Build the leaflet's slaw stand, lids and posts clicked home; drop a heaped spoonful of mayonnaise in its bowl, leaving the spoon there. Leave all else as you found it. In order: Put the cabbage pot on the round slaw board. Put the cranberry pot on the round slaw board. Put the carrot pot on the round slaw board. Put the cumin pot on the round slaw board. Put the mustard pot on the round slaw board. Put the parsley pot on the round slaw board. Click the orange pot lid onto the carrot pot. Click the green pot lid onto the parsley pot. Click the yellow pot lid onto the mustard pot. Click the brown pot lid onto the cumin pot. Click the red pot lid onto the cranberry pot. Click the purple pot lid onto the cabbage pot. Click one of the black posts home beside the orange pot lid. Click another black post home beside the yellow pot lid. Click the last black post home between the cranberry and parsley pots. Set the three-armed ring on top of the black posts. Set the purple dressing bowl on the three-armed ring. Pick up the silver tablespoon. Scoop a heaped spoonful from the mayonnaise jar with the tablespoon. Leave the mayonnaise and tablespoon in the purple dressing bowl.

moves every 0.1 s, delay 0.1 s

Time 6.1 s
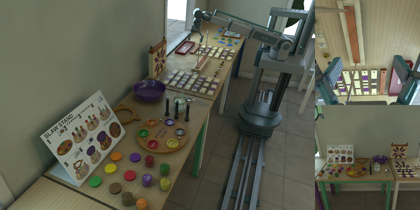C535 R581684751500600500410500543096e605635751

hold
R502493499500500502500
R504483498500500504500
R514471492500500507500
R529462485500500510500
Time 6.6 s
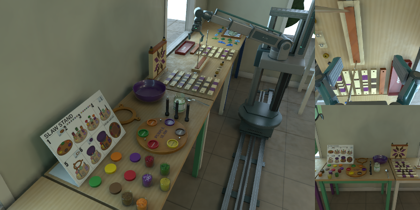C535 R582680750496600500410497543096e608631750

R543460476500500511500
R554464470499500509500
R557470463499500506500
R556473457
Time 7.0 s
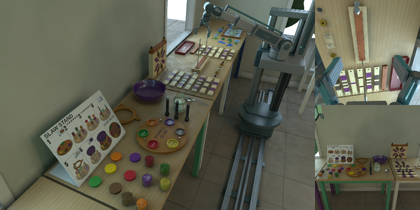C535 R595669743487599500410488543096e623624745

R552474450498500501500
R547475445
R540489443498500499500
R534510445498500499500
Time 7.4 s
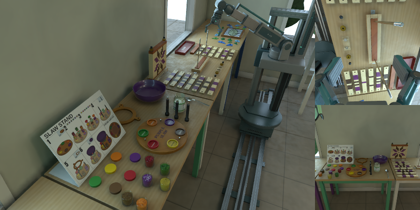C535 R612661728485599498411487543096e641617733

R525535455498500498500
R517555468499500497500
R510568481500500495500
R506574491501500492500
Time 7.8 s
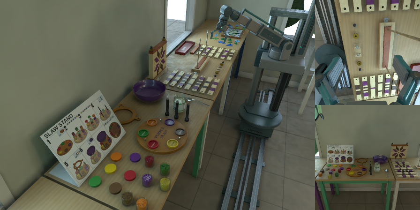C535 R620675713488599497410490543096e649629720

R504569496502500490500
R502558499502499490500
R501540500502499492500
R501523500
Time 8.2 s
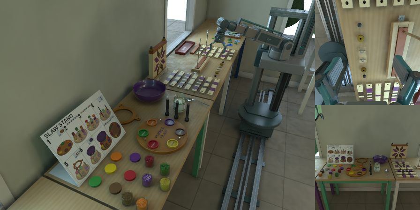C535 R621695712498600500410498543096e645645718

hold
hold
hold
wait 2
B502500500
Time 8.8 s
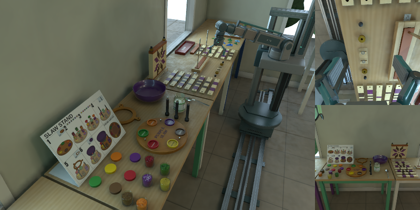C535 R621697712500600500409500542096e644648718

B506500500
B511500500
B516500500
B520500500
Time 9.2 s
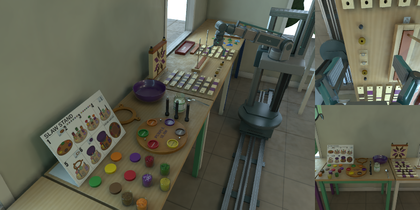C535 R619697708500600500409500542096e643648714

B524500500
B528500500
B533500500
B537500500
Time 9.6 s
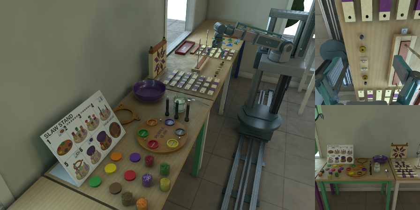C535 R615697699500600500409500542096e639648707

B540500500
B543501500
B547501500
B551500500
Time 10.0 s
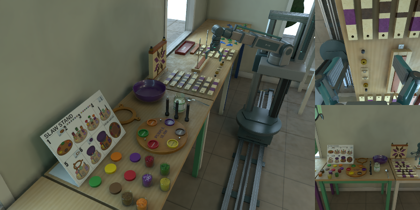C535 R607697681500600500409500542096e630648687

B554500501
B557500501
B559500500
B562500500
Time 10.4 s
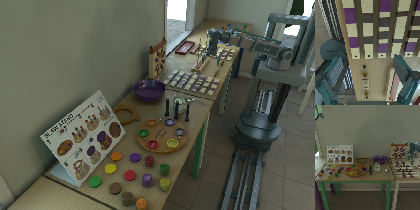C535 R596697659500600500409500542096e620647664

B565500500
B568500500
B569500500
B571500500
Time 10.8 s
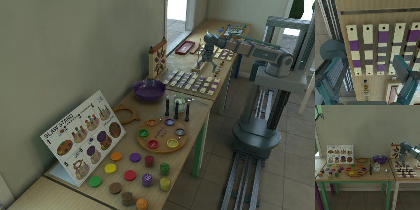C535 R584697632500600500409500542096e607647638

B572500500
B574501500
B575501500
B576500500
